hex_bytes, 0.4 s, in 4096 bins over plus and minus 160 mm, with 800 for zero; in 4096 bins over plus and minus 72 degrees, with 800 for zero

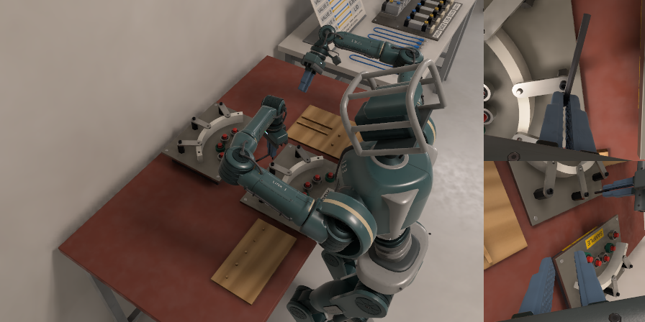R 193 1032 1311, -42 71 -57, -42 -71 -56, 24. L 69 1121 1071, 0 100 0, -55 0 84, 5. Base. Camera 1239, -2 74 68, 100 3 0

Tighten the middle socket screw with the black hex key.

800800800800800800C887FD80090A801800768FF9800800800
